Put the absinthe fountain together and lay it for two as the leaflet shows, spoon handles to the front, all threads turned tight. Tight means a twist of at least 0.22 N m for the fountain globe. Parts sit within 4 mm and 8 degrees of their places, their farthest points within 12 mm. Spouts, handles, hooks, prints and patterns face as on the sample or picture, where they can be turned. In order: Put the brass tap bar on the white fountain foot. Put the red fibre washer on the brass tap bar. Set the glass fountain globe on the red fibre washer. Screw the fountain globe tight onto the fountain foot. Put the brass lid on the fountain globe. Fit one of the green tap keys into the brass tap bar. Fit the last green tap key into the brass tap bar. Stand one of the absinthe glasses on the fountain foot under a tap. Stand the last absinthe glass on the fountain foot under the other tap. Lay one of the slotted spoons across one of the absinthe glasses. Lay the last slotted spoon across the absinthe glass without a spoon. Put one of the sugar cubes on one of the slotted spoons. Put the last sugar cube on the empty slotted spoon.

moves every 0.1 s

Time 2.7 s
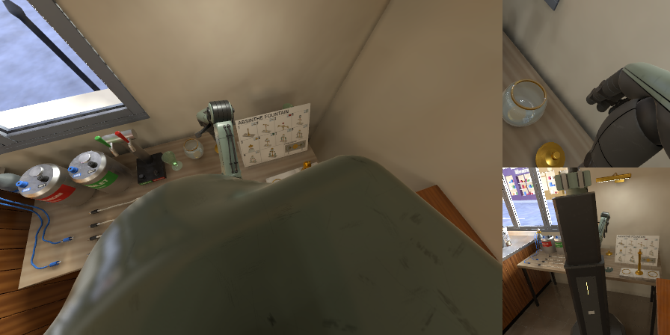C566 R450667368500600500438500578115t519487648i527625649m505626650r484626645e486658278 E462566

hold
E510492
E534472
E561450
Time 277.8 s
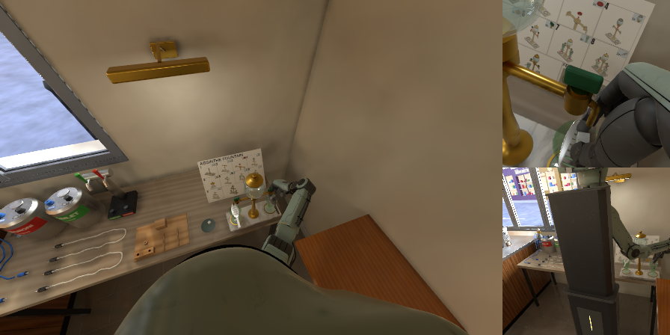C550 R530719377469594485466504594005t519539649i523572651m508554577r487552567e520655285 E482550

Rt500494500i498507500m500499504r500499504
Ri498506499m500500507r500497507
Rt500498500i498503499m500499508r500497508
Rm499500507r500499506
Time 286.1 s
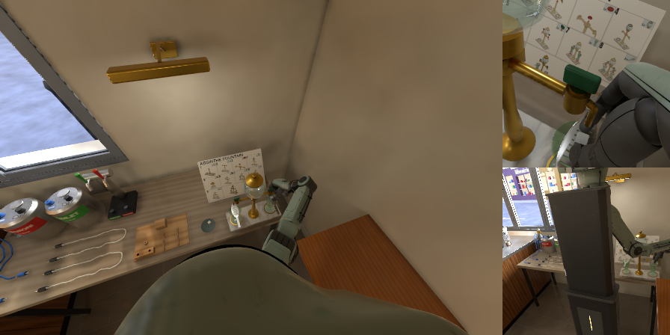C550 R530719378470594482457503590007t519538649i521575650m508552590r487548579e522653289 E482550

Rt500505500i500495500
Rt500505500
Rt500503499i500498499
Rt501506498i501494498m500500497r500501497
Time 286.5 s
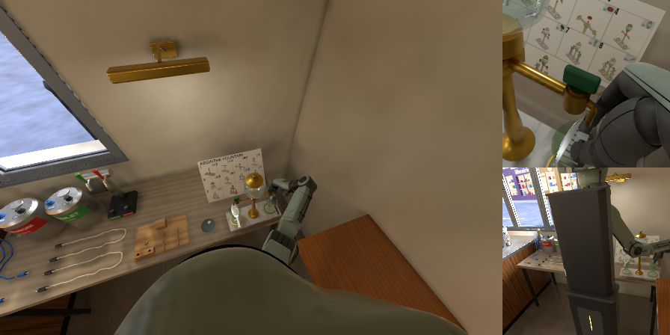C550 R530719378470594483457503590003t519541649i521573651m508553590r487548579e522653289 E482550

Rm500499496r500500496
Rt501507498i501493498m500500496
Rm500500496r500500497
Rm500500496r500500497
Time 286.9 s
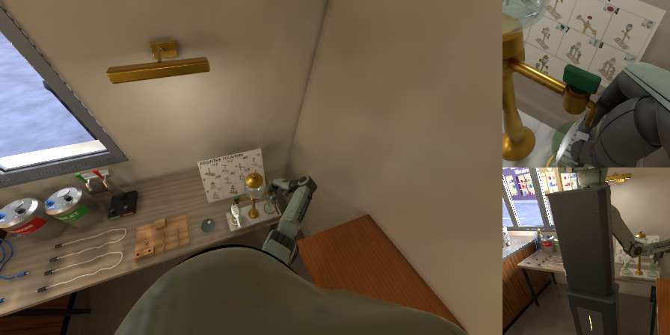C550 R530719378470594482457503590002t519542649i521572650m508553585r487549575e522653289 E482550

Rm500500496r500500497
Rm500500496r500501497
R500499500500501500500
R500498500500503500500m500501497r500501498
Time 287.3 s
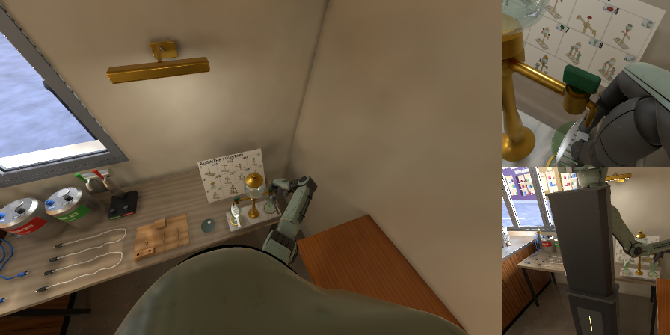C550 R530719378469594483458503591002t519542649i521572650m508553580r487550571e522653289 E482550

R500498499500504500500
R499499498500506500500r500501498
R499500498500507501500
R500501499500505501500
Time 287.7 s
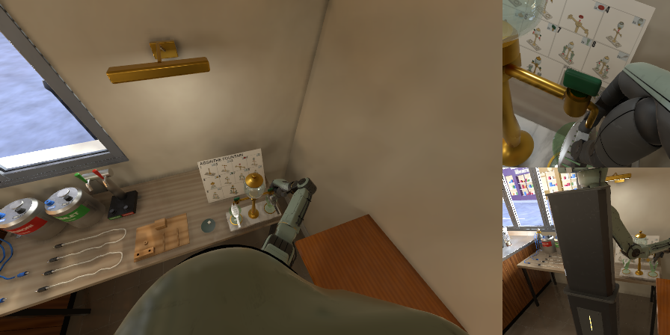C550 R530718377468593485466503594002t519542649i521572650m508554578r487551569e520655285 E482550

R500502500500503500500
hold
hold
hold
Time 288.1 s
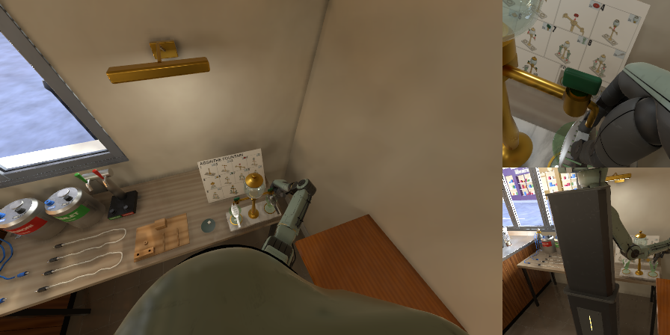C550 R530719377467593486468503595002t519542649i521572650m508554578r487551569e520656284 E482550

Rt501513496i502487496m500500501r500500501
Rt502522492i504478492
R500501500t503527489i505473489m500500499
R500502500r500501499
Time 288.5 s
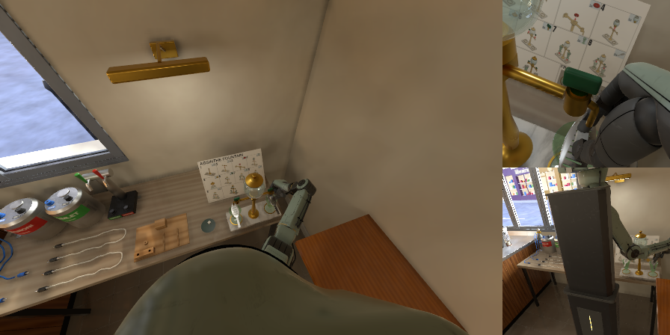C550 R530719377467593486468503595000t518544648i524572650m508554578r487551570e520656284 E482550

Rm500500498
R500501499t505525490i502473488r500501498
Rm500500499
R500501500
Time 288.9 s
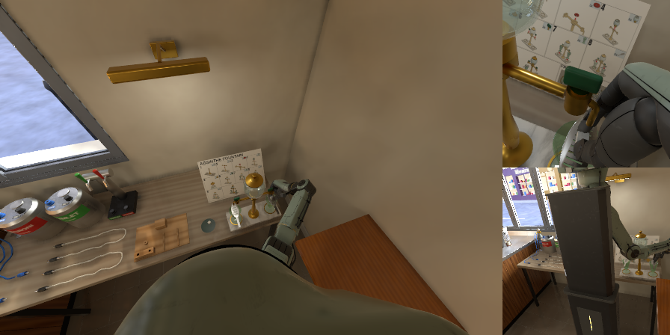C550 R530719377467593486468503595000t517544648i522572650m508554576r487552568e520656284 E482550

Rt507526490i504473489
hold
hold
Rt505519493i498477490
